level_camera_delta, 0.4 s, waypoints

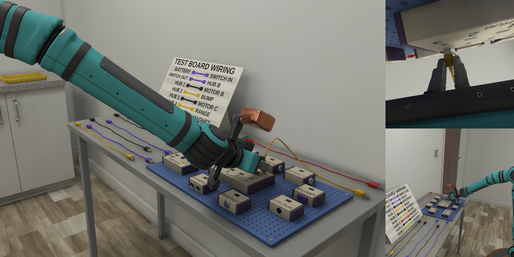R 184 376 835, 70 45 56, -62 0 78, 14. Camera 1199, 0 31 95, 100 0 0

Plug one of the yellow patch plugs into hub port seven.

R502515502500500501487
